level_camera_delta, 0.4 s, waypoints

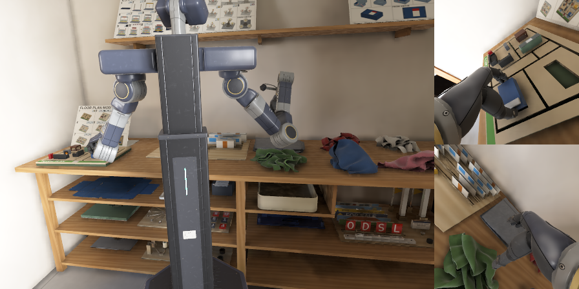R 298 254 1430, 0 100 0, -8 0 100, 96, tips 15 -12 123, 21 106 124, 4 106 125, -13 107 122, -28 104 102. L -680 426 1477, -10 99 11, 99 11 -12, 73, tips 14 -3 124, 24 -91 126, 7 -91 125, -10 -43 56, -22 -42 51. Base. Camera 477, -1 26 97, 100 3 0

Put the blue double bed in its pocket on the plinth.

R501500500 L505503495495501497486t501478499i498511500m500512499r501501500l501501501 B500500500
